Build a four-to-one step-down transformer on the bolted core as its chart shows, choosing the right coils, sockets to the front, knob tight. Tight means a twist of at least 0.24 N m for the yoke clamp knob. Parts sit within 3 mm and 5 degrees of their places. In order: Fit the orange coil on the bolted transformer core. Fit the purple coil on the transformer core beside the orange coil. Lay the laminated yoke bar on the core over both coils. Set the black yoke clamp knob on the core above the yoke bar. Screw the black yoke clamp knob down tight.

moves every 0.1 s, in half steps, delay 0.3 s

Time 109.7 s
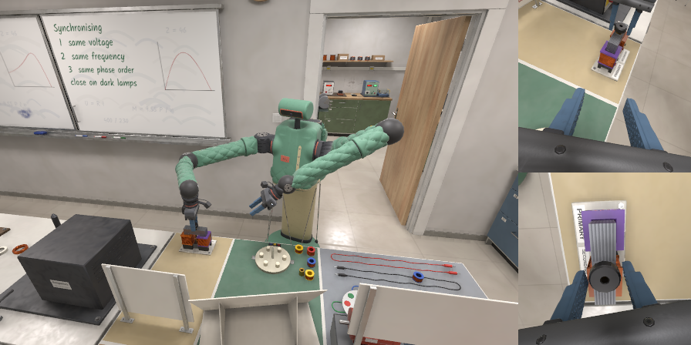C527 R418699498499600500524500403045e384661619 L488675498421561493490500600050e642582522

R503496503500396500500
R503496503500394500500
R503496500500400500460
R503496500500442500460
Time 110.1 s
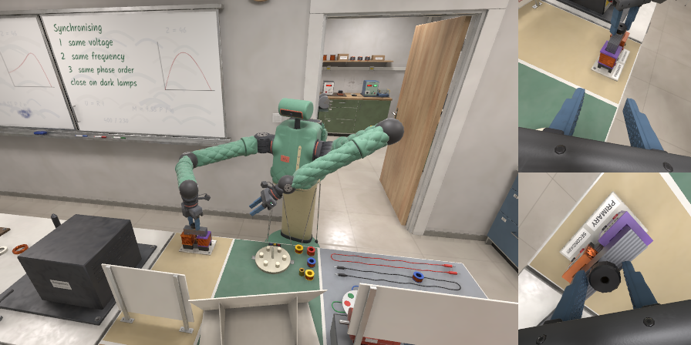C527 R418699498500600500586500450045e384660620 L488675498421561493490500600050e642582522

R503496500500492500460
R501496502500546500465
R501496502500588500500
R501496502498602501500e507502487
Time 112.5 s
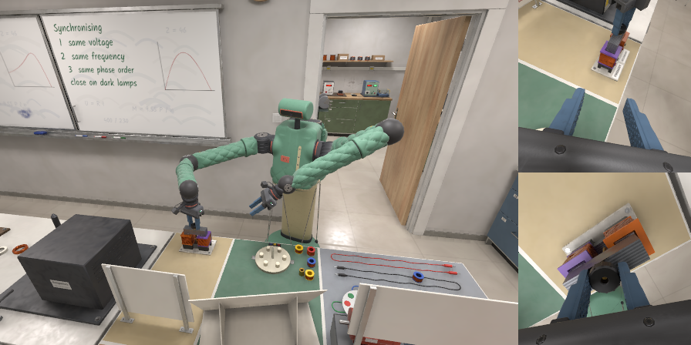C527 R418699498500600500417500556035e385665619 L488675498421561493490500600050e643582522

R503496503501556502500
R503496503501554502500
R503496503501554502500
R503496503500556500500
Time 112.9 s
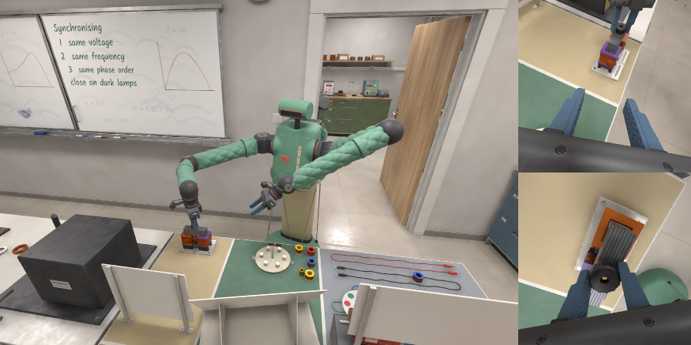C527 R418699498500600500464500593035e385667619 L488675498421561493490500600050e643582522

R503496503500554500500
R503496503500490500500
hold
L503498503
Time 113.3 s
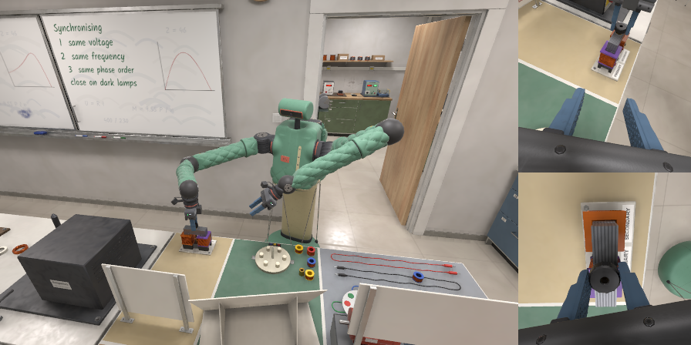C527 R418699498500600500504500600035e385668619 L488675498421561493490500600050e643582522

hold
hold
R503496503500504500500
R503496503500512500500
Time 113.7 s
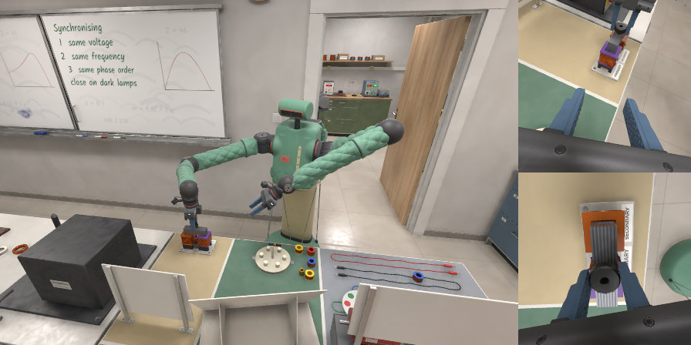C527 R417699498500600500497500600035e385668619 L488675498421561493490500600050e643582522

R503496503500518500500
R501496502500520500500 L501498504
R501496502500522500500
R501496502500520500500
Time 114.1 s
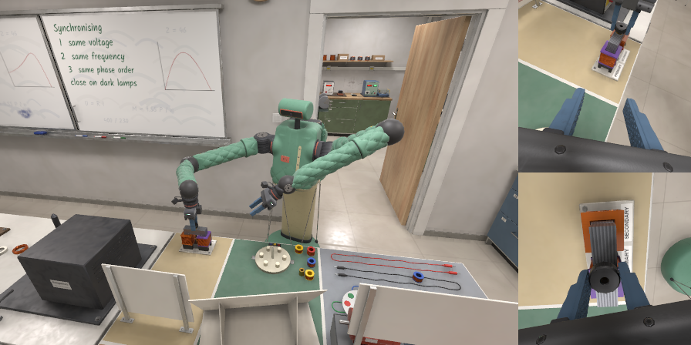C527 R418699498500600500502500600035e385668619 L488675498421561493490500600050e643582522

R503496503500512500500
hold
R503496503501504502500
hold
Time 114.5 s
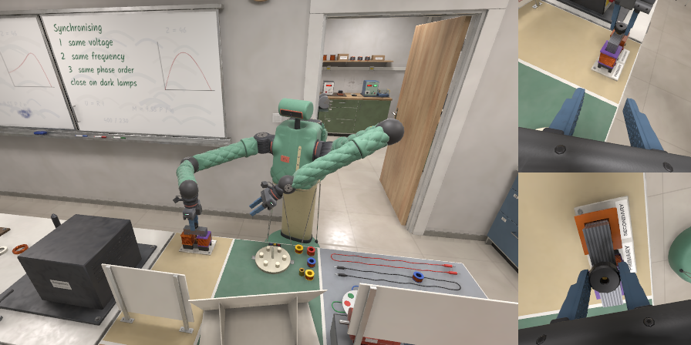C527 R418699498500600500514500599035e386668619 L488675498421561493490500600050e643582522

hold
R503496503500500500500
hold
hold
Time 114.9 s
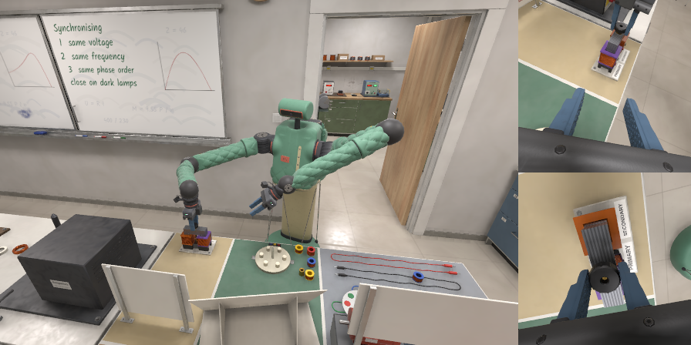C527 R418699498499600500516500599035e386668619 L488675498421561493490500600050e643582522

hold
R503496503500500500520
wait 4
R503488500
R503474500500502500500
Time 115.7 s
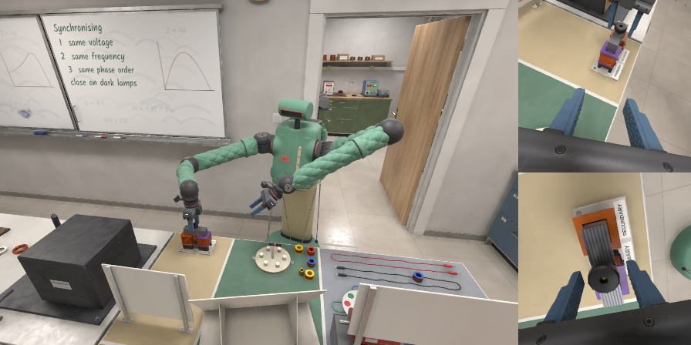C527 R418699498500600500516500599055e385668619 L488675498421561493490500600050e643582522

R503450500
R504430505500498500500e505452483
R507430531500490500500e492446506
R510438561500480500500e479452535
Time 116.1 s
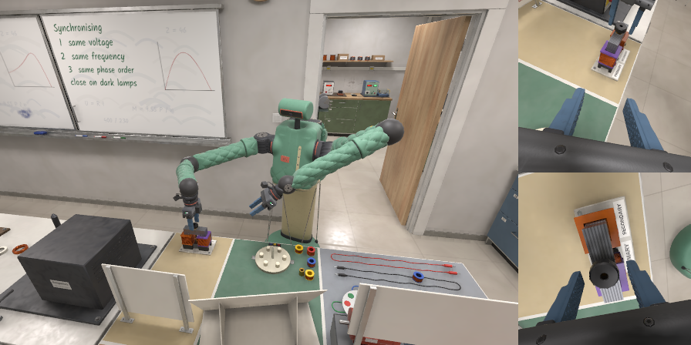C527 R417694498500600500517500599055e386666618 L488675498422562493490500600050e643582522

R512456585500472500500e471458554
R515466596500468500500e472472561
R518474599502468499500e473492563
R518478599502468499500e476504560
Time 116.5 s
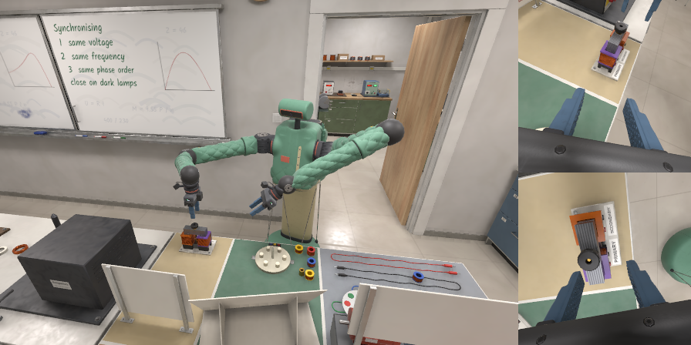C527 R419682509499600500503500600055e381654627 L488675498421561493490500600050e643582522

R517476594502468499500e479498560
R518474596502468499500e480496562
R517474591500470500500e484502557
R515478583500472500500e488506548
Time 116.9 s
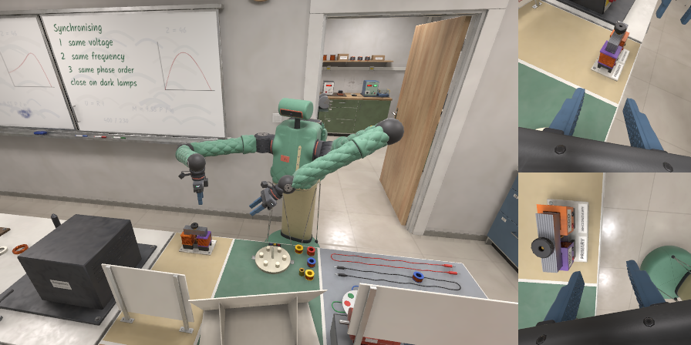C527 R423677530500600499479500598055e374651644 L488675498422562493490500600050e643582521

R512484562503478500500e492504532
R509490539502486499500e497504515
R506494521502494499500e499500506
Re501504494
